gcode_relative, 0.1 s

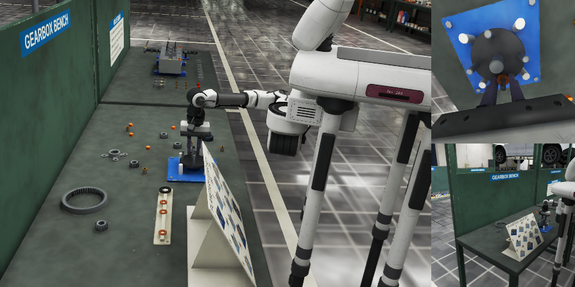R 599 -161 66, 1 0 -100, 94 35 1, 24. Base. Camera 149 1295 786, 22 -89 -41, -96 -27 7

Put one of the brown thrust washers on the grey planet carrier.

G91 G1 X0.0 Y-0.1 Z-2.0 A0.0 B0.0 C0.0 S18.7
